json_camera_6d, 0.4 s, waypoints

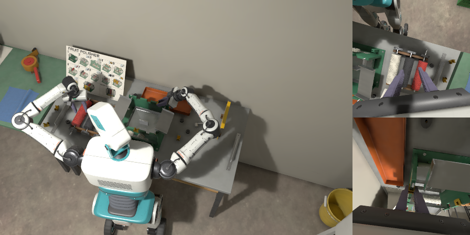R -104 -90 2050, -65 21 73, -30 81 -50, 18. L -563 -43 1911, -2 52 85, -99 8 -7, 50. Base. Camera 1832, 2 -52 -85
{"right": {"position": [-0.104, -0.090, 2.050], "rotation": [0.695, 0.545, 0.468, -0.298, 0.812, -0.503], "gripper": 0.018}, "left": {"position": [-0.563, -0.043, 1.911], "rotation": [0.107, 0.849, -0.518, -0.994, 0.080, -0.074], "gripper": 0.050}, "base": [0.000, 0.000, 0.000]}

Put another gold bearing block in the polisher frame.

{"right": {"position": [-0.104, -0.088, 2.054], "rotation": [0.700, 0.541, 0.466, -0.293, 0.813, -0.503], "gripper": 0.000}, "left": {"position": [-0.563, -0.043, 1.911], "rotation": [0.104, 0.851, -0.514, -0.994, 0.081, -0.067], "gripper": 0.050}, "base": [0.000, 0.000, 0.000]}
